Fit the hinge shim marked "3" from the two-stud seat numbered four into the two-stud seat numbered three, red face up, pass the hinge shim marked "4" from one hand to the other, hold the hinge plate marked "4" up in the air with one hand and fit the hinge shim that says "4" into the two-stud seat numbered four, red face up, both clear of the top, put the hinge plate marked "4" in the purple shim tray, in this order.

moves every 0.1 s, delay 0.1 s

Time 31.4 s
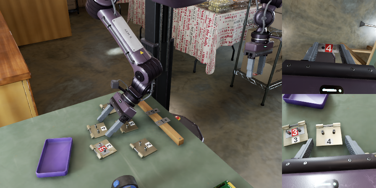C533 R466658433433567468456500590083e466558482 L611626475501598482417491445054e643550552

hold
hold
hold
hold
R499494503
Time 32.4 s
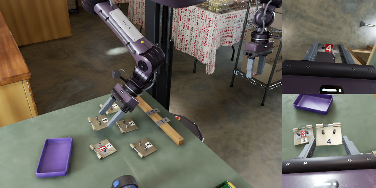C533 R469646433435567464451500587070e462554483 L610626475501598482417491445054e643550553

R540494495498483502500
R541496495498483502500
R541496496498483502500e512504492
R541496497499482501500
R541495496499482501500
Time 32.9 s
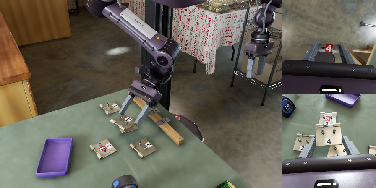C533 R492644429449563442425500567070e467556481 L611627475501598482417491445054e643550552

R542496497498483502500
R543496499498483502500
R543496501498482501500
R544495505498482501500
R543495509498482501500
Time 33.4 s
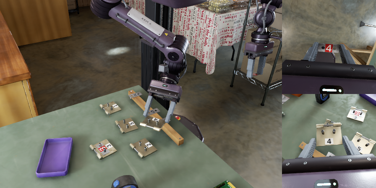C533 R515643428469560427407499538069e470556479 L611627475501598482417491445054e643550552

R545495512498482501500
R546495515498482502500
R547495519499482502500e525489486
R547495522499483501500
R547494525498483501500
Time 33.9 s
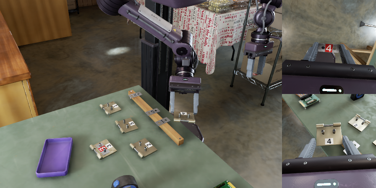C533 R541641435495558419400496504069e478552474 L611626475501598482417491445054e643550552

R545495529498483501500
R544495530499484501500
R543495532499485501500 L499499502
R542496533498486501500 L495500498e494496495
R542496535498486501500 L490501494e488491489
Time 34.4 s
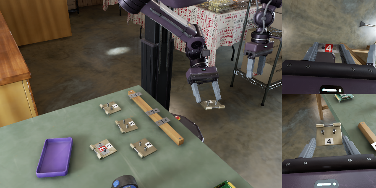C533 R566639451519556419404494474069e495549468 L610627475501598482417491445054e642550552

R540496536499486501500 L482502488
R539495537499486501500 L476504485
R536496535499488501500 L475507492
R531496532499490501500 L479507501
R523497525499492500500 L486506507499500501500
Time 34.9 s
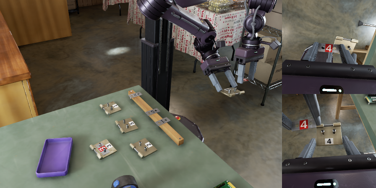C533 R585637468535555425413491452069e511554468 L600629469501598483417491445054e633548545

R516497517499495500500 L491504510
R508497509 L496502508
hold
hold
hold
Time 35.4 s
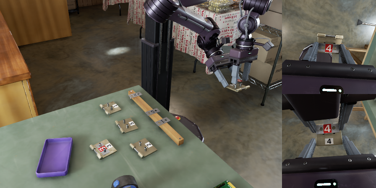C533 R592637475541555427417490446069e516557469 L596631471500598482417490445054e633550546

hold
L501499502
hold
L501499502
hold
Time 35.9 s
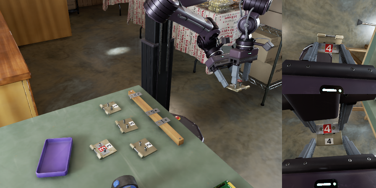C533 R592637475541555427417490446069e516557469 L596632471500598482417490445054e633550546

hold
L500502501500501500500
L500505500500502500500
L500505500
L501503500
L500503501
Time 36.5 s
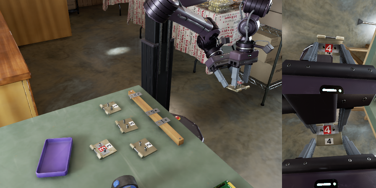C533 R592637475541555427417490446069e516557469 L596634470500598482416490447054e632551546

L499503502
L500503501
L500504501
L500504501
L499504502
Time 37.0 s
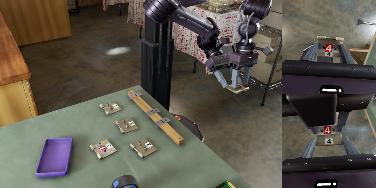C533 R592637475541556428417490446070e516557469 L596635470500598482416490447054e632552546

L499503502
hold
hold
hold
L500498503501501500500
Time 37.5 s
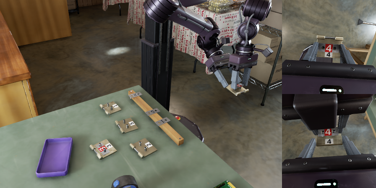C533 R592637475541556428417491446070e516557469 L596636470500598482416490447054e631552545

L500495503502501501500
L500496502504500503500
L501498501506500504500
L501499500507501504500
L500499501507501504500
